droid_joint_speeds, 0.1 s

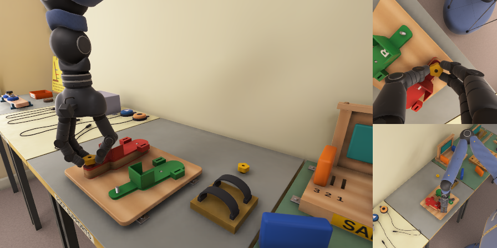R joints 105 36 -118 131 -68 -3 69, 552 -150 859, 0 0 -100, -38 92 0, 20, tips 0 -22 176, 15 21 177, -15 20 177. Torso joints 668. Camera 204 -547 1112, 88 34 -34, 36 -93 0

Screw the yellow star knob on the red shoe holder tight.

[-0.06, 0.02, 0.08, 0.01, -0.08, -0.03, 1.70, 0.97, 0.000, 0.000, 0.000, 0.000, 0.000, 0.000, 0.000, 0.000, 0.000, 0.000]
